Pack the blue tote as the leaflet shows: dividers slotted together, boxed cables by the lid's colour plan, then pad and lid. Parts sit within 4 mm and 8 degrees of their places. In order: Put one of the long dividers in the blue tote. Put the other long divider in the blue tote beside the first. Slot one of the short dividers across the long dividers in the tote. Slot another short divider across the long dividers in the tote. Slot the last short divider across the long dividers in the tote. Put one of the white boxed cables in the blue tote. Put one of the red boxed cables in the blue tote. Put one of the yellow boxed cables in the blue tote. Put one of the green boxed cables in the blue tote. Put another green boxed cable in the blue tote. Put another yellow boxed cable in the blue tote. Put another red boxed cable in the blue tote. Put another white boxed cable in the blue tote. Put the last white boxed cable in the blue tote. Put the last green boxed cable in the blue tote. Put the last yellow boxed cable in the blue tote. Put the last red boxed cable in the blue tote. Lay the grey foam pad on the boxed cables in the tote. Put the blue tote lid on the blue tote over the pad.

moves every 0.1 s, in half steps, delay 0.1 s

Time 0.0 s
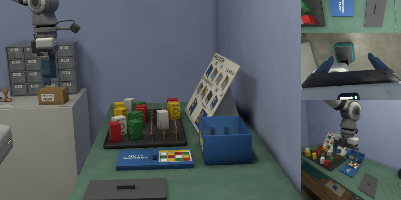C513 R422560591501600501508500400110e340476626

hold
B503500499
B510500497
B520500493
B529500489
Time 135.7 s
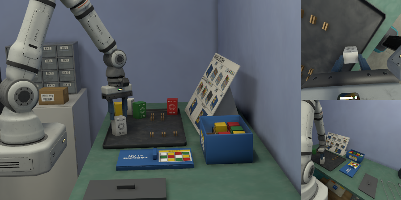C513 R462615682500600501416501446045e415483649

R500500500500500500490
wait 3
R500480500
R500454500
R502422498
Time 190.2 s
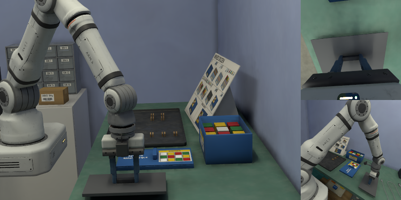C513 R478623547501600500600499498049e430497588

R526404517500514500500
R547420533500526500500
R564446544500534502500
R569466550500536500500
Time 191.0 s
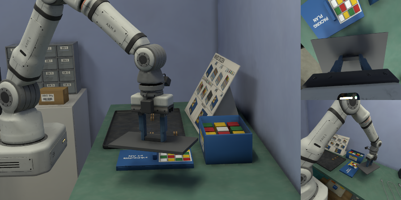C513 R500600563500600500590500457049e430492601

R571500551500538498500
R571500551502538498500
R571500551502538500500
R571500551500538500500
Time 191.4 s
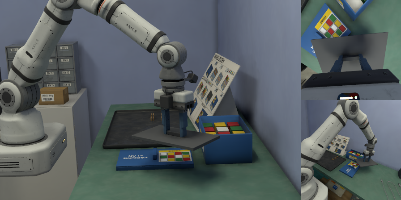C513 R517600576501600500572500431049e441497605

R571500551500540500500
R571500549502540498500
R571500549502538498500
R571500551500538500500
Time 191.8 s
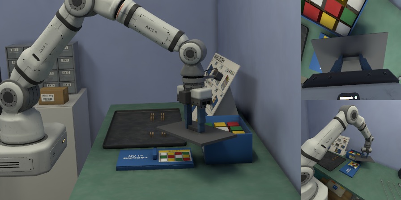C513 R531600585501600500552500415049e448502608

R571500551500538500500
R571502551500538498500
R569500551502538498500
R569500551502538500500
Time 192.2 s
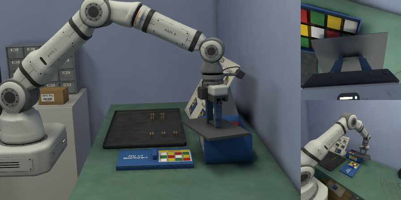C513 R546600596501600500526500403049e458510613

R562500545500534500500
R552502537500530498500
R536500526500520498500
R522498516500512500500
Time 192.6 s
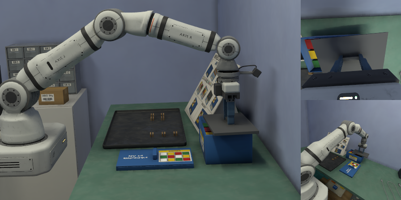C513 R559600606501600500502500400049e467521617

R509498506
R502500502
hold
hold
hold
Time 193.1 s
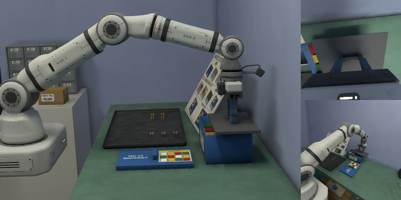C513 R561600607501600500499500400049e470525618

R493498528497500495500
R485496556494502489500
R479498567491500487500
R481508557494500491500
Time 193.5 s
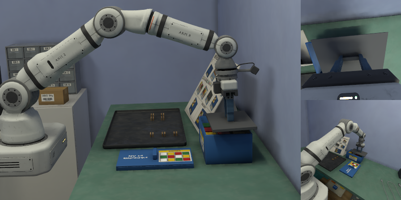C513 R558600616507600496498496400049e465517623

R487518537
R490520522
R494520509502500502500
R496522503503500505500
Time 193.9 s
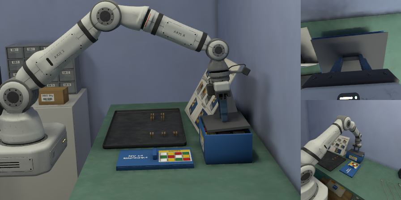C513 R556604622508600495498495400049e463514626

R500524500506500509500
R502524498506500511500
R502520498505500507500
R500516500503500505500
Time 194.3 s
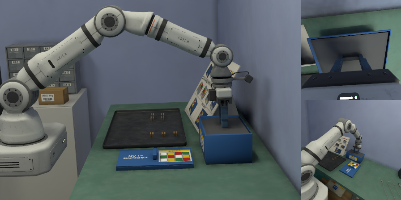C513 R556609622502600499498499400049e467519625

hold
R500502500
hold
hold
R500500498500500500514
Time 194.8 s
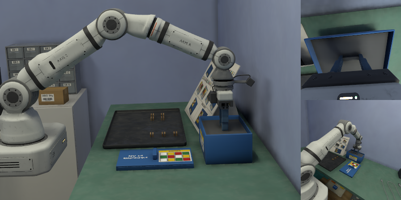C513 R556610622500600500498500400049e468521625

R500500498500500500511
hold
hold
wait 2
R496480501500502500500
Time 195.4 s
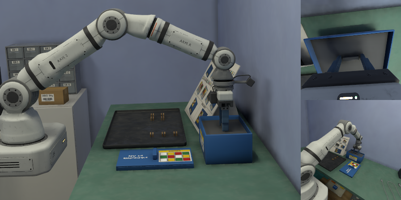C513 R556610622500600500498500400060e468521625

R492462500500506500472
R475462495500518500500
R459474490500530500500
R449486490500538500500
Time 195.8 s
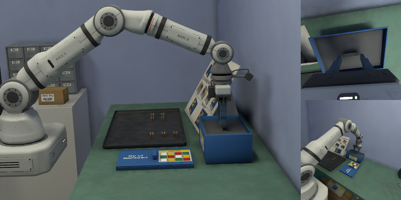C513 R553605621500600500492500400054e465517625

R447490490502538500500
R449496490502538500500
R449498490500538500500
R449500492500538500500
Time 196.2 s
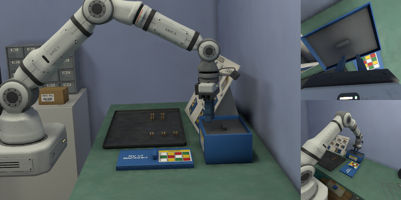C513 R541603618501600501461501408032e455506623

R449498490500538500500
R449498488500540500500
R449498490500540500500
R449500492500538502500
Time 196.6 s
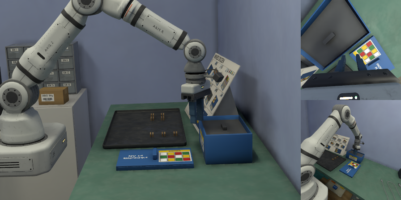C513 R530603616501600500436501423032e448499623

R449500490500538502500
R449500490500538500500
R449498490500538500500
R447500490500538500500
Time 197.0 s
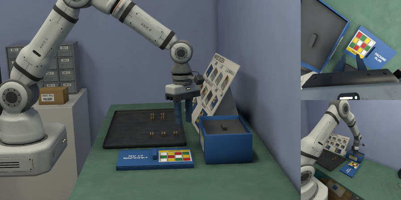C513 R519603614501600500417501444032e440493622

R449502490500538500500
R449504490500538500500
R449506490500538500500
R449512490500538500500
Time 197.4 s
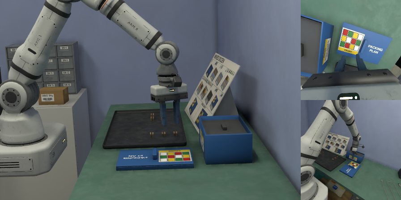C513 R510603612501600500406501467032e435490622

R449516490500538500500
R455524491500534500500
R464530493500528502500
R476530494500518502500
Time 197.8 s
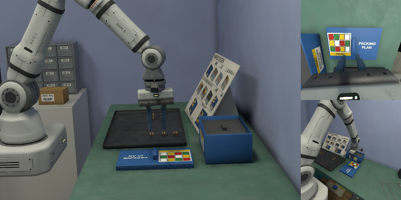C513 R498608610501600500400501497032e430487621

R489526498500508500500
R496516499
hold
hold
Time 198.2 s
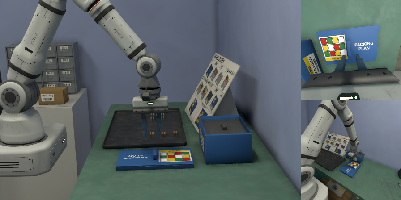C513 R496613609501600500400501503032e431488620

hold
hold
R504518497
R505538497500498500500
R507556495
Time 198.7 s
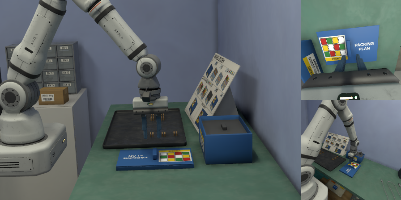C513 R496615609501600500400501502032e434490619

R505562497500498500500
R502550498
R500532500500500500468
R500514500
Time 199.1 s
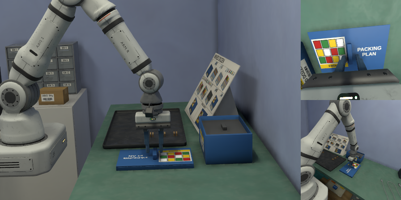C513 R498626608501600500400501501032e441494618

R500506500
hold
hold
hold
